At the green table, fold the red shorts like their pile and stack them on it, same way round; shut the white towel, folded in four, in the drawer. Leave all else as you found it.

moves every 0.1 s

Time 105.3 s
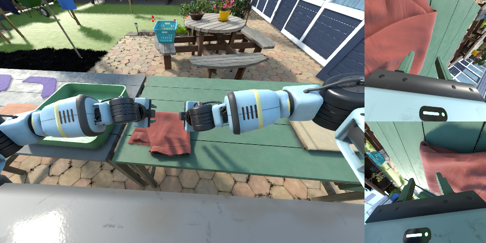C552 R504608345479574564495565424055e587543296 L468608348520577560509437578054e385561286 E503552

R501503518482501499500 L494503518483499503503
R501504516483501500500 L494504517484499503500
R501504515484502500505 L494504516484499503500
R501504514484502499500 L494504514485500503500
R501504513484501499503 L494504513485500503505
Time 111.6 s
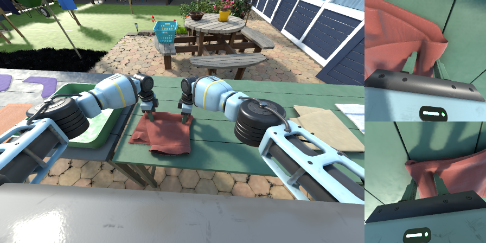C552 R503632356485599492489490401041e548561296 L460633361504599489509511599042e419563303 E503552

R500504499500500500495 L499504499501500500494
R500504498 L499504498
R500504499501500500494 L499504498500500500494
R500504499 L499504498
R501504498500500500494 L499504498500499500494
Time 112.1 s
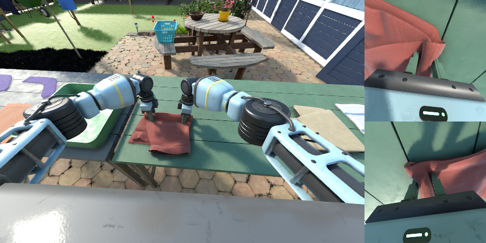C552 R503632355485599492490490401030e551560297 L460633360504599489509511599029e417563302 E503552

R501504498 L499504498
R500504498500500499493 L499504498500500501494
R500504497 L499504498
R501504497500500500494 L499505498500500500493
R501504497 L498504497
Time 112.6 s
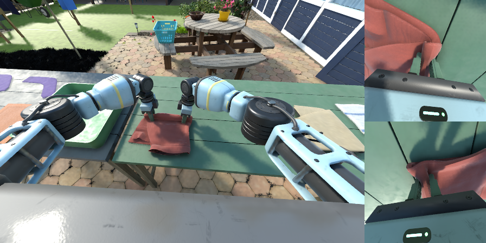C552 R503632354485599492490491401021e553560297 L460632359504599489508510599021e416563302 E503552

R501505497499500500493 L498504497500500500492
R501505497
R501504497500500499491 L498505497500500501493
R501504497500500499500
R501505497 L498506497500500501493
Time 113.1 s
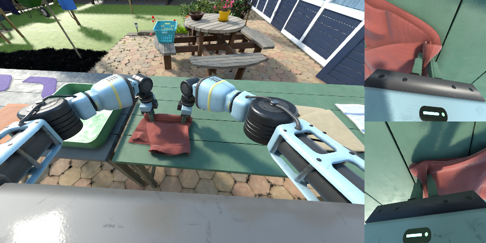C552 R502632353485599492490491401013e555560297 L461632358504599490509510599013e415563301 E503552

R501505497 L498505496
R501505497499500499494 L497505497499500500494
L497505498499499500494
R501505498499500500495 L497505498499499501494
R501504498500500500495
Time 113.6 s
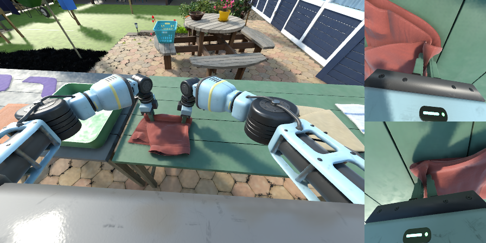C552 R502632353485599492490490401010e556560297 L461632357505599490508510599011e414563301 E503552

R501505498500500499495 L497505499500500501500
R502505499
L497504499
R502504499499500500500
hold
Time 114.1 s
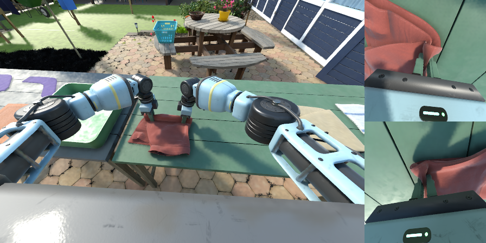C552 R502632353485599492490490401009e556560297 L461631357505599490509510599011e413563301 E503552

hold
R501499498501500499500 L497499499501500501500
R501493497503500499500 L497493498503500500500
R501488496505500499500 L498488497505499500500
R501485496506500499500 L498484497506499500500
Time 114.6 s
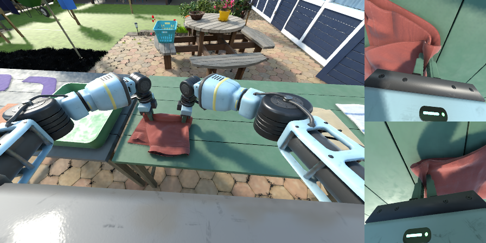C552 R502628351486599498490497401009e561557298 L460627356504600495508504600010e409562300 E503552

R501482496506500500500 L499481496506500500500
R501481496506500500500 L499480496506500500500
R501480495506500499500 L498479496506500500500
R500479494506500499500e513482501 L498478495507500499500
R500479494506500500500e512482501 L499478494507500499500
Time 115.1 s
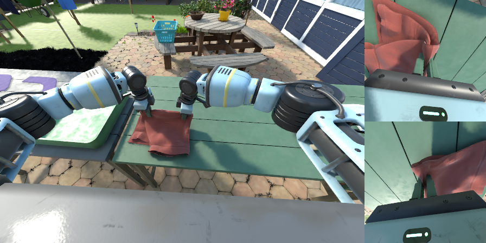C552 R502617349488599510490509401008e570550299 L460616353506600508508492599010e401557297 E503552

R500479494506500500500 L498479494506499500500
R500480493506500499500 L498480494506499500500
R500481493505500499500 L499480494506500499500
R500482494505500500500 L498481493505500499500
R500484494505500500500 L498483493505500500500e489490495
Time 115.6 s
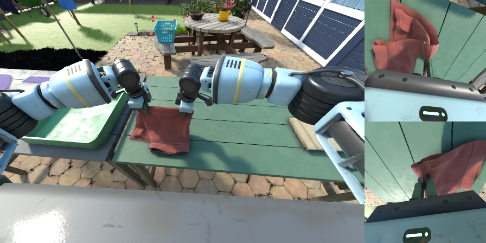C552 R502606345488597521490520402008e576542298 L460606350507598518508481598010e394553294 E503552

R499486494504500499500 L498485495505500500500
R500488495503500499500 L498488495504500500500
R500493497502500500500 L499492497
hold
hold
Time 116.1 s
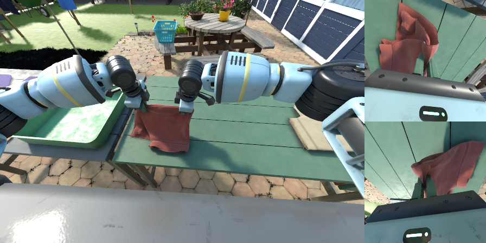C552 R502602343489596525490524403008e578538298 L459601348507597523508477597010e391550293 E503552

L499500501
R500500500
hold
R500499500 L499499500
R500493498501501500500 L499493498501500500500
R500487496502501500500e502488499 L499487495502501500500
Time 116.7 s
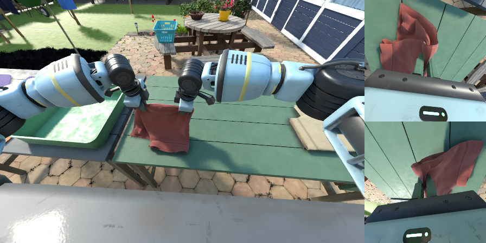C552 R502600343489596526489525404008e578538298 L459599347507597524508476597010e390550292 E503552

R500482495502501500500 L498482493502501500500
R499481493502501500500 L498480493502501500500
R498479493502501500500 L498479494502501499500
R498478493502502499500 L499477494502502499500
R498476491502502499500 L498476494502502500500
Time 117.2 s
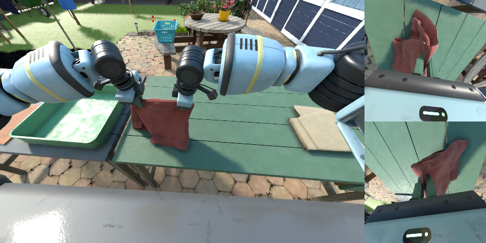C552 R501588339490595530487528405008e579530297 L459588344509596527511472595010e387546291 E503552

R497475490502502500500 L498475496503502500500
R497474490502504500500 L499475498502504500500
R497474490501506500500e496481497 L499474499501506500500
R496475489500508500500 L499474500500508500500e497487498
R495475488500510500500 L499474500499510500500e499486499
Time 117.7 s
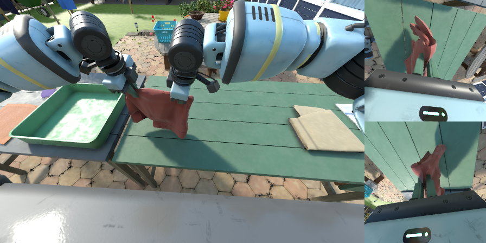C552 R499574333494594533477530408008e578521295 L458574343512595528521470593010e386540290 E503552

R494475487499511501500 L499475500499511500500
R494476488499511501500 L500477500500511500500
R494478489499510500500 L500478501500510500500
R494479488499509500500 L499479501499509500500
R495481489499508500500 L499480502499509500500
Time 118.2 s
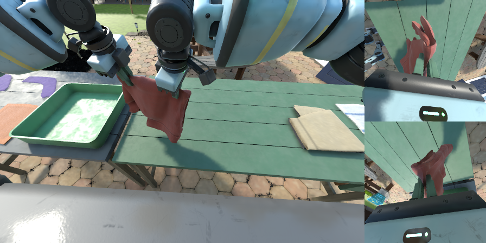C552 R496562326499595532460528413008e573514294 L457561343516596524538471588010e387535290 E503552

R494482490500508500500 L499482503499508500500
R495485491500508500500 L500485502500507500500
R495487492500506500500 L500487502500506500500
R497492495499503501500 L500492501500504500500
hold
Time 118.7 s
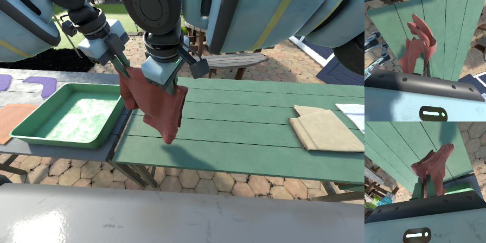C552 R493555322502595531451527417008e569509293 L457555344519596522548472583009e388532291 E503552

R501500500500501500500
hold
L499500500
hold
hold
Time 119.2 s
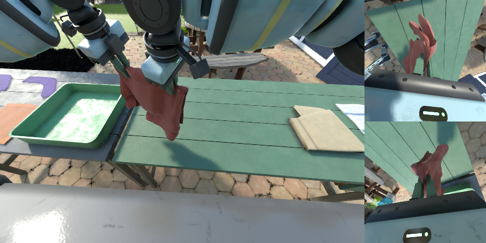C552 R493555322502595531451528418008e569509292 L457555344519596522548472583009e388532291 E503552

hold
hold
hold
hold
hold
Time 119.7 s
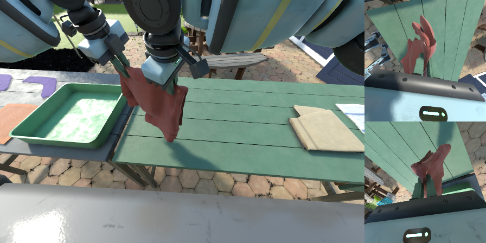C552 R493555322502595531451528418008e569509292 L457555344519596522547472583009e388532291 E503552

hold
hold
hold
hold
hold
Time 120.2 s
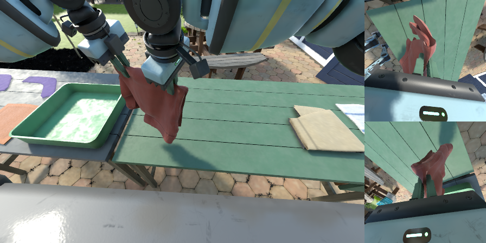C552 R493555322502595531451528418008e569509292 L457555344519596522547472583009e388532291 E503552

hold
hold
hold
hold
hold
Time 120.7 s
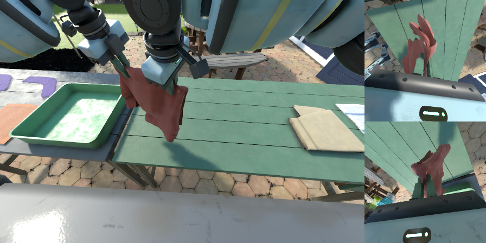C552 R493555322502595531451528418008e569509292 L457555344519596522547472583009e388532291 E503552

hold
hold
hold
hold
hold
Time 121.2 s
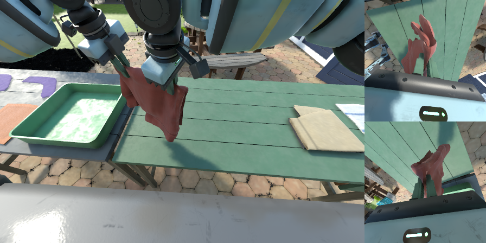C552 R493555322502595531451528418008e569509292 L457555344519596522547472583009e388532291 E503552

hold
hold
hold
hold
hold
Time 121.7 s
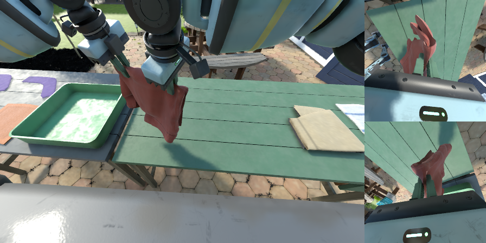C552 R493555322502595531451528418008e569509292 L457555344519596522547472583009e388532291 E503552

hold
hold
hold
hold
hold
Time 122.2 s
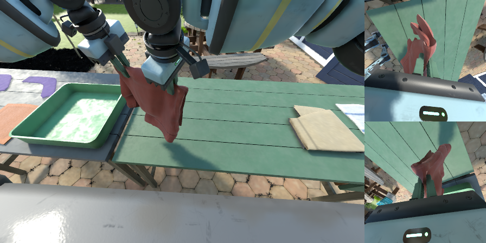C552 R493555322502595531451528418008e569509292 L457555344519596522547472583009e388532291 E503552

hold
hold
hold
hold
hold
